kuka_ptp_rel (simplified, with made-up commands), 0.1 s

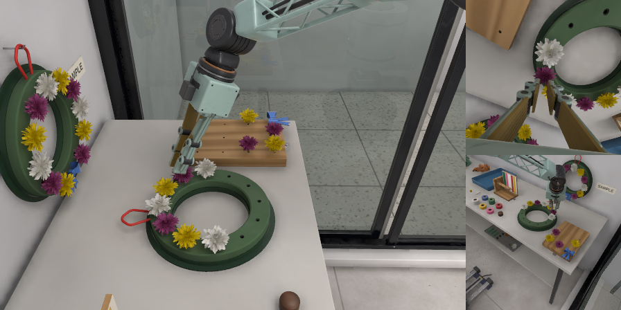R joints 35 53 66 29 52 -78, 961 -498 73, 39 19 -90, -45 89 0, 18. Torso joints 55. Base. Camera 812 238 655, 2 -80 -61, -100 -2 -1

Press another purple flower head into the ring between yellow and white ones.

; hold
